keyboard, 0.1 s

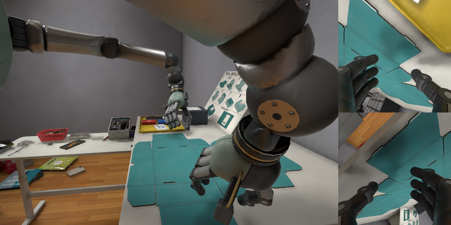R 100 215 307, -6 82 57, -87 -32 37, 55, tips 0 -38 145, 23 35 146, 0 35 146, -23 35 146. L 47 220 740, 8 82 -57, 76 32 57, 56, tips 0 38 145, 23 -36 146, 0 -36 146, -23 -36 146. Base. Camera 269, 0 22 98, 100 1 0

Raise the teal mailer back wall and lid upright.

L> a1
